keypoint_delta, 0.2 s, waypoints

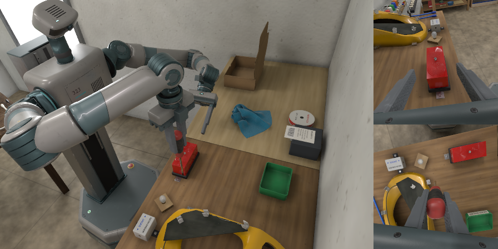R -79 577 540, 0 100 0, 69 0 72, 29. L -45 750 791, -35 50 -79, -92 0 40, 86. Base. Camera 875, -6 67 74, 100 9 0

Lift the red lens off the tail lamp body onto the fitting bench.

R500500500507500508493500493 L483515461512519509499519514 B500500500
